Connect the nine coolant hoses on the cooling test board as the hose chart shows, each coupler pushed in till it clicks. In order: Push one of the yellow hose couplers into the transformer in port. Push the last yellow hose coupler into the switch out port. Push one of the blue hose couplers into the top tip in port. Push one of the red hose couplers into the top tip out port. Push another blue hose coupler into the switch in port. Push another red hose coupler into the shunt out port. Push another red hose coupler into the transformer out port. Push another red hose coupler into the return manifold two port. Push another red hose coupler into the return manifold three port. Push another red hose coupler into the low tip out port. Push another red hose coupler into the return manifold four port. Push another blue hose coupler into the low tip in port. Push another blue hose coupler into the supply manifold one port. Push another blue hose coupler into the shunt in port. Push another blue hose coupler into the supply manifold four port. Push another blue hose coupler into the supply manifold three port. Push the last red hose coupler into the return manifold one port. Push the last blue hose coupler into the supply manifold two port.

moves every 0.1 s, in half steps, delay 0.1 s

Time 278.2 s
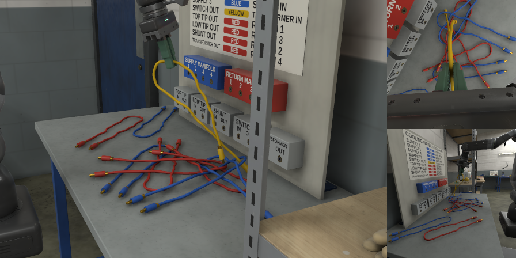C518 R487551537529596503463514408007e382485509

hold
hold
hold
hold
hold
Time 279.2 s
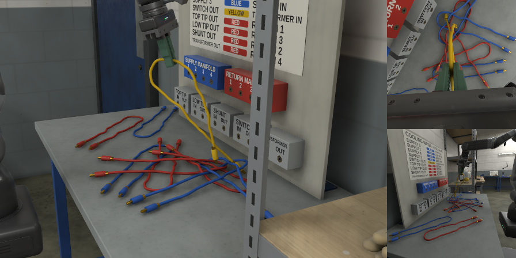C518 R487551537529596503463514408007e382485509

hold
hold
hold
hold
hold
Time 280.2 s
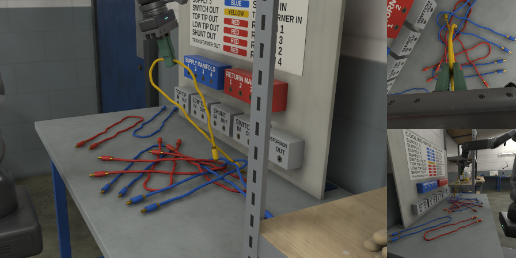C518 R487551537529596503463514408007e382485509

hold
hold
hold
hold
hold
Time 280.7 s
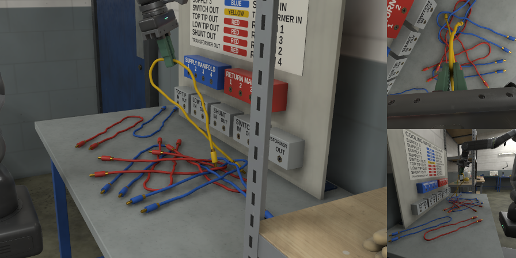C518 R487551537529596503463514408007e382485509

hold
hold
hold
hold
hold
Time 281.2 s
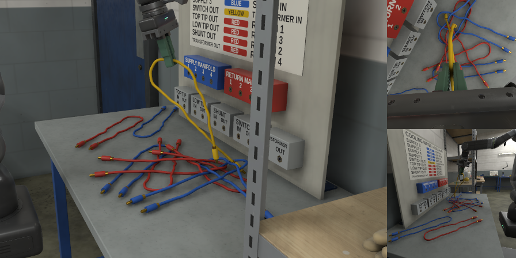C518 R487551537529596503463514408007e382485509

hold
hold
hold
hold
hold
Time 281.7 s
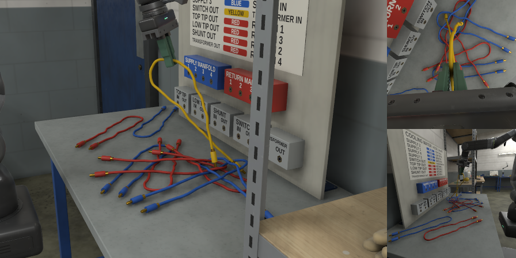C518 R487551537529596503463514408007e382485509

hold
hold
hold
hold
hold
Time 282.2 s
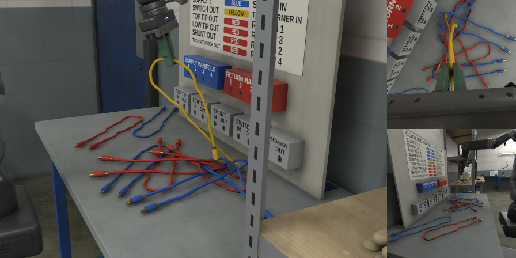C518 R487551537529596503463514408007e382485509

hold
hold
hold
hold
hold
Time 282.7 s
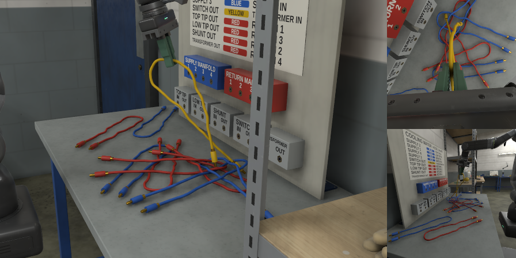C518 R487551537529596503463514408007e382485509

hold
hold
hold
hold
hold
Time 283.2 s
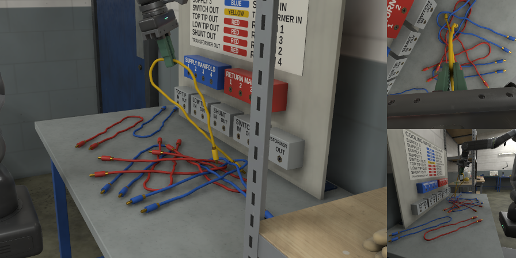C518 R487551537529596503463514408007e382485509

hold
hold
hold
hold
hold
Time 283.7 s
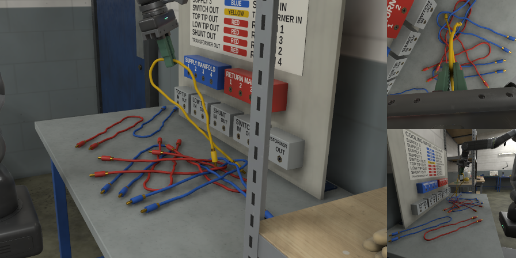C518 R487551537529596503463514408007e382485509

hold
hold
hold
hold
hold
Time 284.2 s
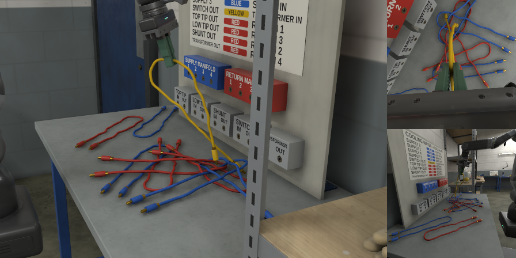C518 R487551537529596503463514408007e382485509

hold
hold
hold
hold
hold
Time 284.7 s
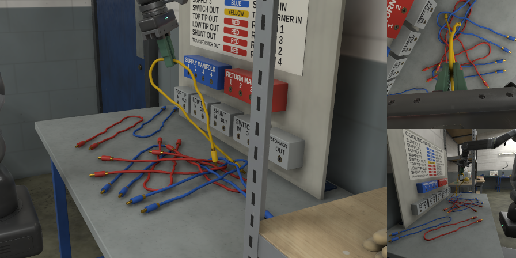C518 R487551537529596503463514408007e382485509

hold
hold
hold
hold
hold
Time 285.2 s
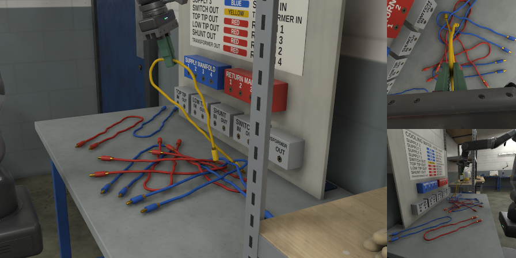C518 R487551537529596503463514408007e382485509

hold
hold
hold
hold
hold
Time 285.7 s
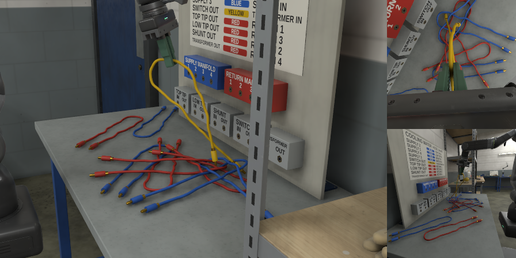C518 R487551537529596503463514408007e382485509

hold
hold
hold
hold
hold
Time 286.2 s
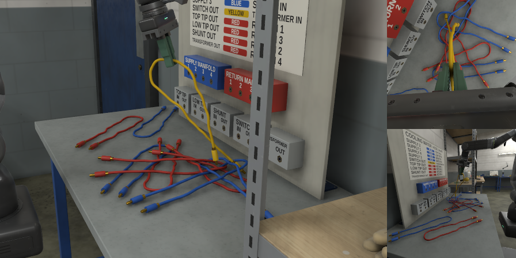C518 R487551537529596503463514408007e382485509

hold
hold
hold
hold
hold
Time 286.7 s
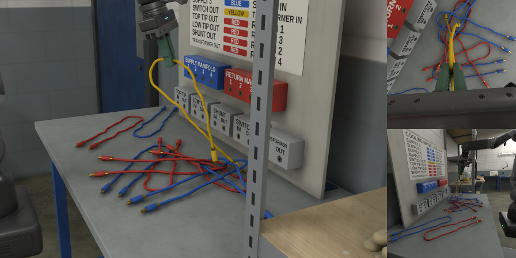C518 R487551537529596503463514408007e382485509

hold
hold
hold
hold
R494486478497500501500
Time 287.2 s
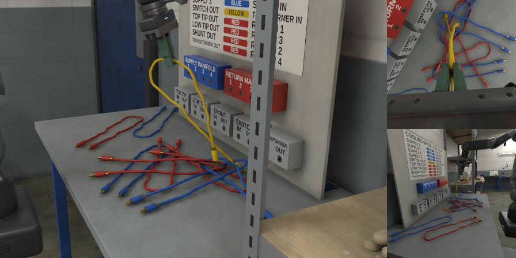C518 R487551537529596503463514408007e382485509

R491476453495504502500
R488478428495510502500
R486488411494514504500
R487496402493516506500
R488502400495518507500
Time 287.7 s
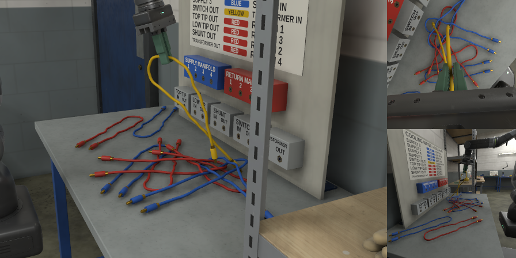C518 R485547522527596498457510410007e378484507

R488506400496518505500
R488506400496518505500
R487510402495518507500
R486518406495518507500
R477538422496518505500
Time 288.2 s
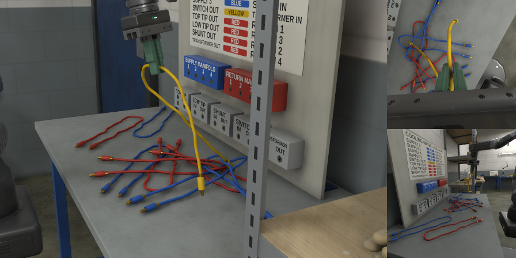C518 R481549495520598491442504419007e378484505

R469560442497518503500
R464576477497514503500
R463584507499510502500
R463586522499506502500
R463586528502506501500
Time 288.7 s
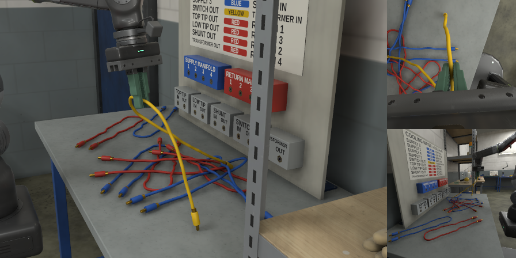C518 R473566483515598486431500428007e376484504

R463588528502506501500
R463586528502504501500
R465586529502504501500
R465586529502506501500
R465588529502506501500
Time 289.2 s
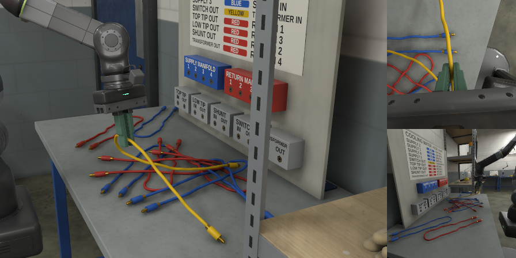C518 R463591491513598486427500431007e378484505

R465586529502504501500
R468576526502504501500
R472564521500504500500
R478550517500504500500
R483538515
